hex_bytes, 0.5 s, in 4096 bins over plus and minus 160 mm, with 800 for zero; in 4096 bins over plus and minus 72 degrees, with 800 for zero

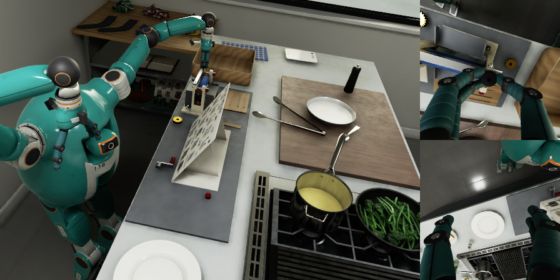R -296 673 762, 0 100 0, 43 0 90, 126, tips 0 -75 146, 12 74 147, -12 74 147. L 58 869 1720, -1 100 1, -4 -1 100, 16, tips 0 17 145, 12 -16 145, -12 -16 145. Base. Camera 1078, 6 62 78, 99 -10 0

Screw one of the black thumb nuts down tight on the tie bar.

8008008008008008000008008008008008008008008008007FE7FD801801809E7BFE180080E80D8007F38078007F2807800800800
